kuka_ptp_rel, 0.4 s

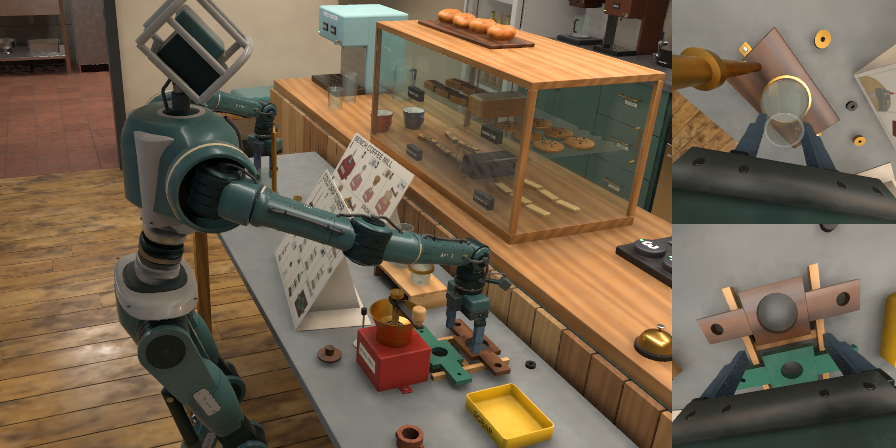R joints 72 29 -92 42 87 -72 14, 597 -313 59, -1 -1 -100, 1 -100 1, 104. L joints 90 78 -112 60 -79 71 -162, 392 645 138, 0 1 -100, 62 -79 -1, 48. Torso joints 434. Base. Camera -208 -1527 982, 33 85 -42, 93 -35 3

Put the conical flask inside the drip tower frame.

R: PTP_REL {A1 0.01, A2 0.02, A3 -0.01, A4 0.05, A5 0.00, A6 0.01, A7 0.03}
L: PTP_REL {A1 -1.96, A2 -1.09, A3 -0.25, A4 -0.93, A5 1.16, A6 -1.87, A7 -0.14}
L: GRIP(40.2)
